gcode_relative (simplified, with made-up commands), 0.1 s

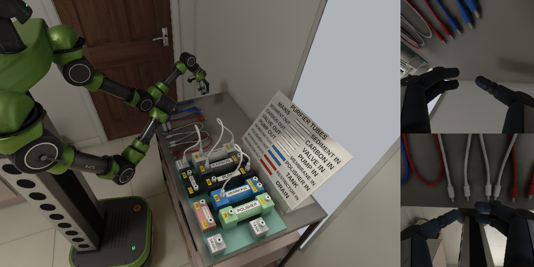R 412 208 916, 0 2 -100, 36 -93 -2, 24, tips 0 -21 129, 12 20 130, -12 20 130. L 679 464 958, 36 -49 -80, 44 84 -32, 26, tips 0 22 129, 12 -21 131, -12 -21 131. Base. Camera 491 -695 1757, 9 71 -70, 99 -12 1

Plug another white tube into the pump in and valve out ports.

T1 G91 G1 X5.9 Y1.9 Z-13.6 A0.0 B0.0 C0.0 S17.1
T1 M100 (thumb) 0.0 1.8 -0.6
T1 M100 (index) 0.0 -1.0 -0.5
T1 M100 (middle) 0.0 -1.8 -0.5
T2 G91 G1 X0.0 Y0.0 Z0.0 A0.0 B0.0 C0.0 S25.9
